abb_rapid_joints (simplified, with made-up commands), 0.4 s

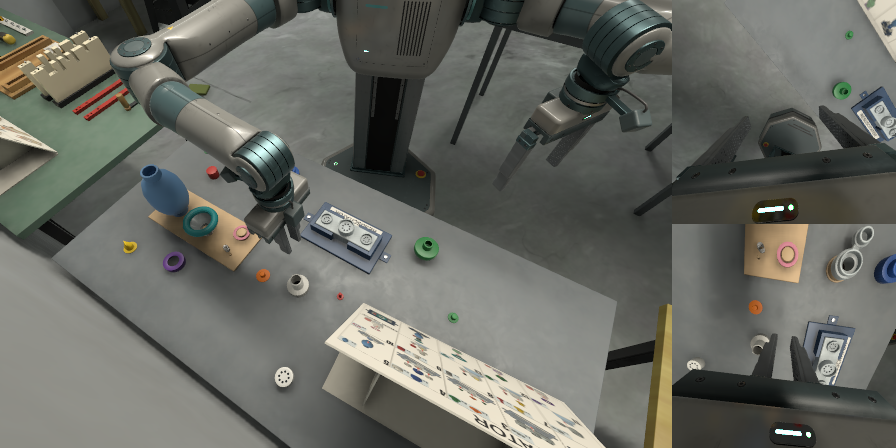R joints 89 33 -88 95 -91 91 -6, 636 -157 95, -1 0 -100, -93 37 1, 24. L joints 98 60 -79 127 -76 102 -75, 459 302 212, 0 0 -100, 59 -81 0, 128. Torso joints 563. Base. Camera 939 13 713, -50 -11 -86, -18 98 -2
T_ROB_R: MoveAbsJ [88.7,32.5,-88.3,94.9,-90.7,91.0,-6.1], v10, fine, tool0;
T_ROB_R: g_MoveTo 24.5;
T_ROB_L: MoveAbsJ [97.6,60.4,-78.8,127.4,-76.1,101.7,-75.2], v10, fine, tool0;
T_ROB_L: g_MoveTo 128.0;
Set_torso [563.0];
Set_base [0.0,0.0,0.0];

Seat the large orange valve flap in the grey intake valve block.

T_ROB_R: MoveAbsJ [85.6,34.8,-89.3,84.7,-93.5,87.8,-18.6], v300, fine, tool0;
